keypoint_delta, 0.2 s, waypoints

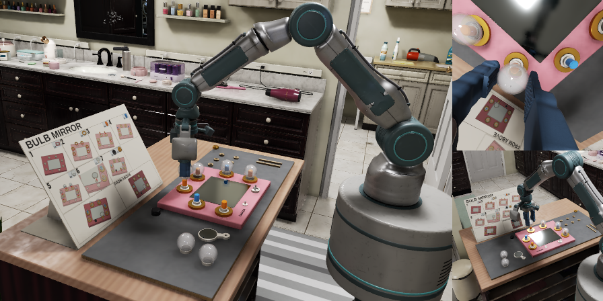R -97 500 1069, -1 100 0, 6 0 -100, 43. Base. Camera 609, 2 37 93, 100 -6 0

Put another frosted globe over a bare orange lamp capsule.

R500500501501500493500499504 B500500500
